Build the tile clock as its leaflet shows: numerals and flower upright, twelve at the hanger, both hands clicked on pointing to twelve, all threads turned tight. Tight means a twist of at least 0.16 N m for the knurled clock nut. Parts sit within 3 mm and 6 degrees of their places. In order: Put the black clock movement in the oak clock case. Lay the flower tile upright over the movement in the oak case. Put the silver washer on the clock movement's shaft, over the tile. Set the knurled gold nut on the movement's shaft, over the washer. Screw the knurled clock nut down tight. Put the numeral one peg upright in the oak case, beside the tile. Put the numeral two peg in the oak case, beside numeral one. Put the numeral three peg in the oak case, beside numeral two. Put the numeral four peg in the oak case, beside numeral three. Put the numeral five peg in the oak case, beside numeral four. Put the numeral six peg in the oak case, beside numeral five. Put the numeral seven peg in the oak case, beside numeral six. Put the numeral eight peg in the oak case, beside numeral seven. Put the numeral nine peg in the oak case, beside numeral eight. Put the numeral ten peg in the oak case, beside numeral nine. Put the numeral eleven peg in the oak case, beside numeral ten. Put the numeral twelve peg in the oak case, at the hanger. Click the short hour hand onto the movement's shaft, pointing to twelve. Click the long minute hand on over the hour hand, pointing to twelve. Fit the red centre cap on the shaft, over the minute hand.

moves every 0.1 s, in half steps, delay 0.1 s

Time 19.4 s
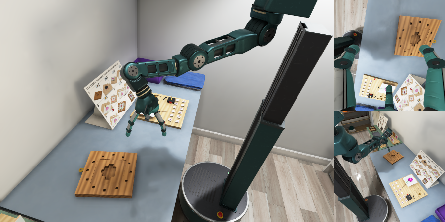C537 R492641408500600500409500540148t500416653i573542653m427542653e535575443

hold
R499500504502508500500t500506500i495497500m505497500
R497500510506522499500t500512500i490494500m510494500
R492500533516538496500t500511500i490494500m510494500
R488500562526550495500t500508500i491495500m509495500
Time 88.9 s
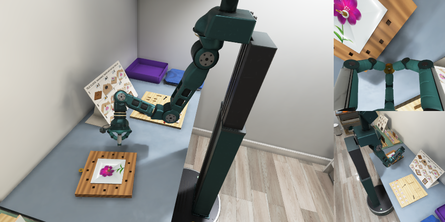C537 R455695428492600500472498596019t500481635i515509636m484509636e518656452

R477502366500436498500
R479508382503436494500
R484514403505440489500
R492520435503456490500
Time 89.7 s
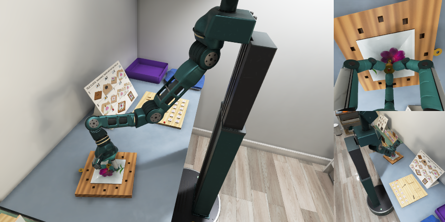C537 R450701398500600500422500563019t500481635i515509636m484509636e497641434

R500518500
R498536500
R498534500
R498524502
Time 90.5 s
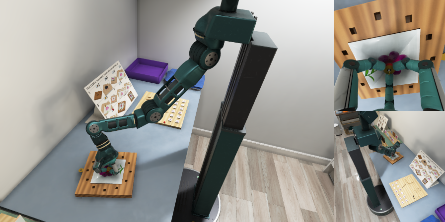C537 R450708398500600500423500563019t500481635i515509636m484509635e497641434

R500502500500566500500
R500502500498588500500
R500502500498602500500
R500502500500608500500
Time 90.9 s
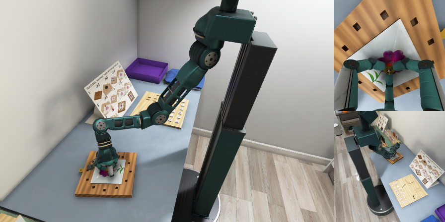C537 R450708398500600500473500596019t500481635i515509636m484509635e507649439

R500502500500610500500
R502502500498610502500
R502502500498606502500
R500502500500594502500
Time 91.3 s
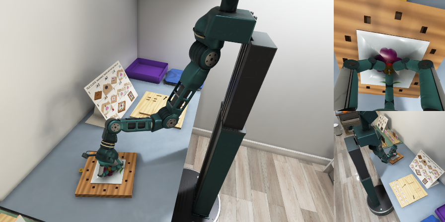C537 R450708398500600501551499586019t500481635i515509636m484509635e518655441

R500502498500578502500
R500500498498546502500
hold
R500500498500504500500
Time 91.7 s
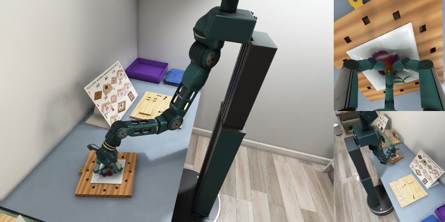C537 R450708398500600500579500561019t500481635i515509636m484509635e522656441

hold
hold
Rt500502499i494497496m506497496
R500502498500494500500t500501500i498499499m502499499
R500502500500470500500t500499500i501500500m499500500
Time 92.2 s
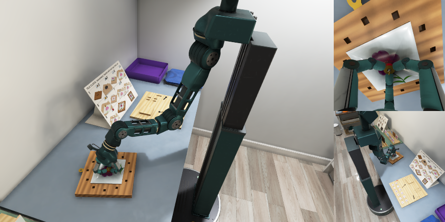C537 R450708398500600500579500561020t500481635i515509636m484509635e521656440

R500502500500442500500t500499500m499501500
R500502500500420500500t500498500i501501500m498501500
R498500500500408500500t500497500i502501500m498501500
R498500500500402500500m498501500
